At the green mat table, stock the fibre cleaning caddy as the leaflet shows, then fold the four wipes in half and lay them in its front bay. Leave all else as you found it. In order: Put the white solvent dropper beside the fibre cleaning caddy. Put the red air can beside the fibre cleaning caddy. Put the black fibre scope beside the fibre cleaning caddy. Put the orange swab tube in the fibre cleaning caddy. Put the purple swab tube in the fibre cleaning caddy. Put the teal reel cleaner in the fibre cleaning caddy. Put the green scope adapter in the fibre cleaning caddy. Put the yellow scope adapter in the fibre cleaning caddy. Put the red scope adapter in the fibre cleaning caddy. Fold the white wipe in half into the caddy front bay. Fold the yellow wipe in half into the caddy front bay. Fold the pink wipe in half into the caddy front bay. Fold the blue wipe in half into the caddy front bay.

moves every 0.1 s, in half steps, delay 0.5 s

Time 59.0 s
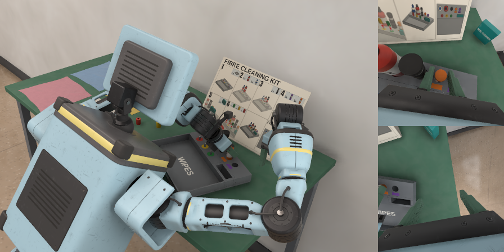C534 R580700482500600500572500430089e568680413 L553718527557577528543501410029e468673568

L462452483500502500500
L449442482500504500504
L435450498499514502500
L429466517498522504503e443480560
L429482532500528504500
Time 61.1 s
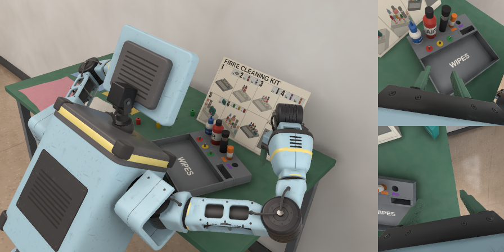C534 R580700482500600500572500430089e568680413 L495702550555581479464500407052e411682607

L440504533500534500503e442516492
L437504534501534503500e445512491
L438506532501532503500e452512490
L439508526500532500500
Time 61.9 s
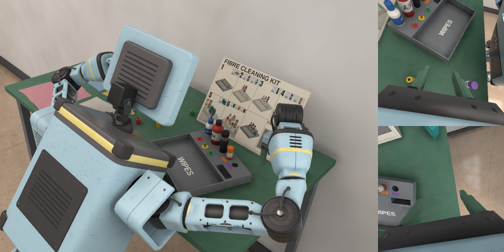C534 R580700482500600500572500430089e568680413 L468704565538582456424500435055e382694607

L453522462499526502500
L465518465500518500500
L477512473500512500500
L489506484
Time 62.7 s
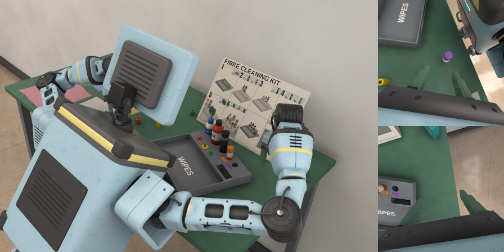C534 R580700482500600500572500430089e568680413 L444711559516582445404501473055e366698602

L501502492
L504506486
L505510478
L505514469500500500497
L506516466e512496503
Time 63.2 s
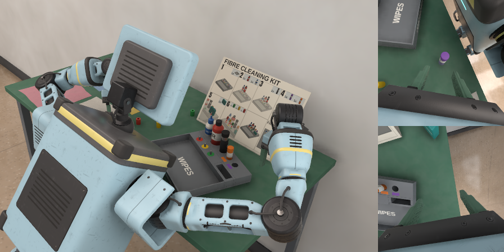C534 R580700482500600500572500430089e568680413 L444711559516582444404500473055e366698602

L505516467500502500494
L507514470
L507512475501500503496
L504510480
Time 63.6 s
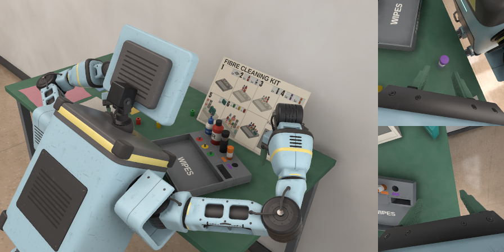C534 R580700482500600500572500430089e568680413 L445713554516582444404500473052e367698603

L504506486
hold
L501502498
hold
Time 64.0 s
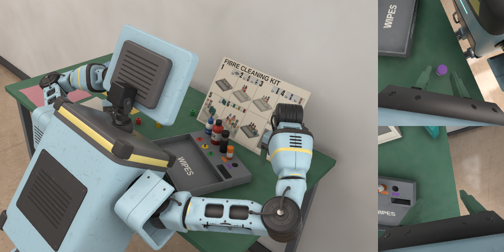C534 R580700482500600500572500430089e568680413 L446716547515582445403500474042e371698604

hold
L498498499500500500460
L498498499500500500460
L500500500500500500462
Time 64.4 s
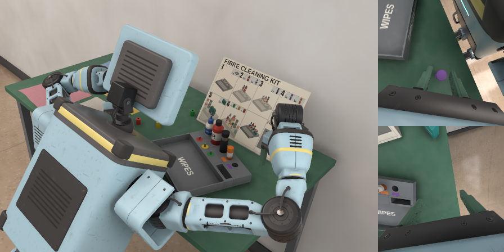C534 R580700482500600500572500430089e568680413 L447717545515582445404499474042e372699604

hold
hold
hold
hold
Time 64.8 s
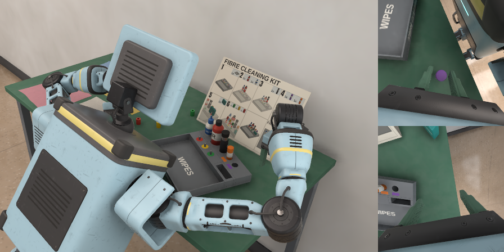C534 R580700482500600500572500430089e568680413 L447717545515582445404499474024e372699604

hold
L503486503
L504466506
L507444510501498498500
L512430512500496500500e527470508
L533436505500488500500
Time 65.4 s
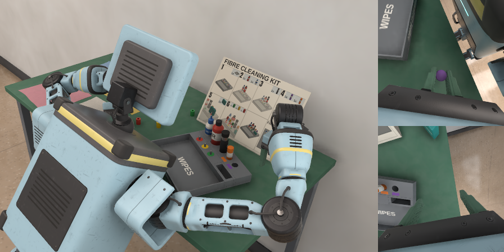C534 R580700482500600500572500430089e568680413 L447717545514582445404499474022e372699605

L552450496500478500500
L563472490498472499500
L567490486498468499500
L568498484499466497500
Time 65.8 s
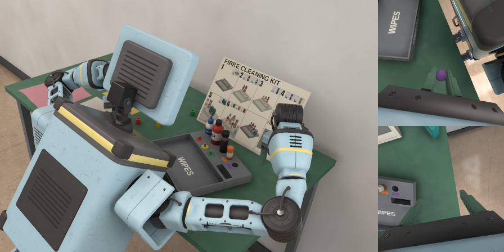C534 R580700482500600500572500430089e568680413 L448708547516582445404500473022e375697605

L569498482501466498500
L568500484501468498500e546474500
L568500484501468498500e544472500
L568500484499466497500e550474496
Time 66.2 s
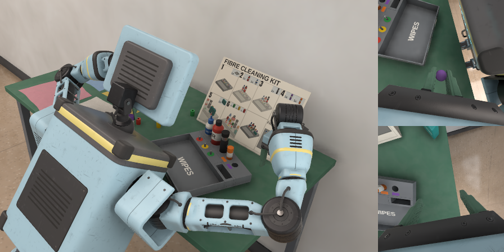C534 R580700482500600500572500430089e568680413 L459699546524582448410499457022e385691608

L568500484501466498500e556470492
L572500481501468498500e559466489
L575498478499468497500
L577500475499468497500
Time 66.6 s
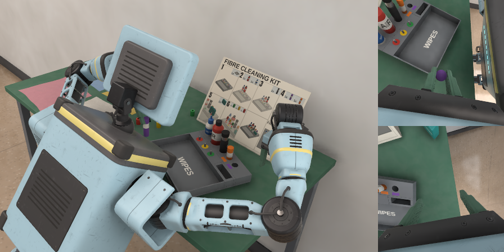C534 R580700482500600500572500430089e568680413 L474699542536582456423500436022e396686608

L578500471501470498500
L577500468500472500500
L574500465500474500500e573462462
L572502464501478498500e569464458
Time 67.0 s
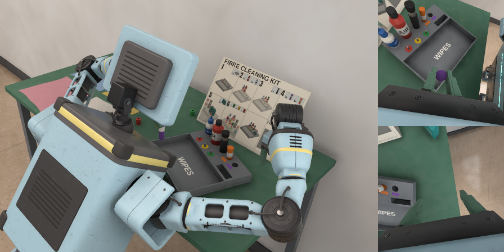C534 R580700482500600500572500430089e568680413 L492699538548582468444500417022e412677606

L571502461501480498500
L570502459500482500500
L570502459500482500500
L570502459501482498500
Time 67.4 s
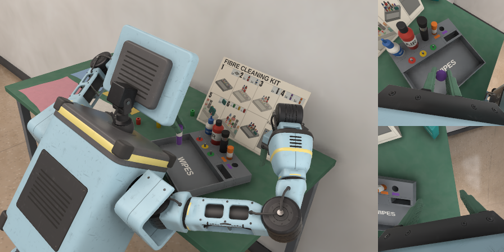C534 R580700482500600500572500430089e568680413 L507699532553582477461500408022e425672601

L570502459499482497500e558482442
L571502461499484497500
L573502468501486498500
L576504485500488500500
